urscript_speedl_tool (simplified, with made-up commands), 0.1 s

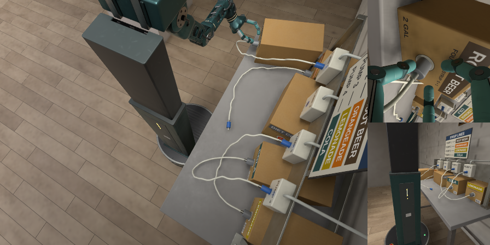R 284 945 823, 74 34 -58, 15 -92 -36, 48, tips 0 -32 152, 27 16 152, -29 17 152. Base. Camera 1028, -11 94 33, 99 11 0

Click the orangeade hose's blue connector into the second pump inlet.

speedl(in_tool([-0.067, 0.133, -0.021, -0.02, -0.33, 0.56]), a=5)
rq_move(183)
set_thumb([0.000, 0.021, -0.005])
set_index([0.000, 0.000, 0.000])
set_middle([0.000, 0.000, 0.000])
set_base([0.000, 0.000, 0.00])
